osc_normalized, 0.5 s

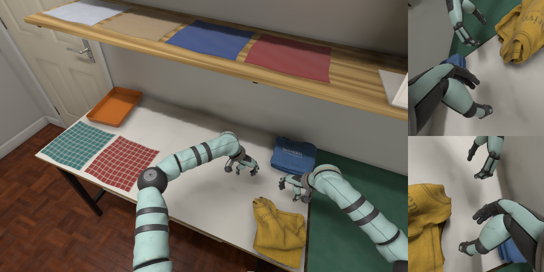R 606 -37 916, -12 -13 -98, 64 74 -18, 51, tips 12 8 104, 18 71 105, 4 71 105. L 634 139 907, 0 0 -100, -40 92 0, 46, tips 12 -10 104, 18 -68 105, 3 -68 105. Base. Camera 119 157 1641, 64 22 -74, 37 -93 5

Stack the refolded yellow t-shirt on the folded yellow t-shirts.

[-0.042, 0.167, -0.072, -0.152, 0.225, -0.440, -0.27, 0.000, 0.000, 0.000, 0.000, 0.000, 0.000, 0.000, 0.000, 0.000, 0.001, 0.002, -0.002, 0.000, 0.000, 0.000, -0.15, 0.000, 0.000, 0.000, 0.000, 0.000, 0.000, 0.000, 0.000, 0.000, 0.000, 0.000, 0.000]
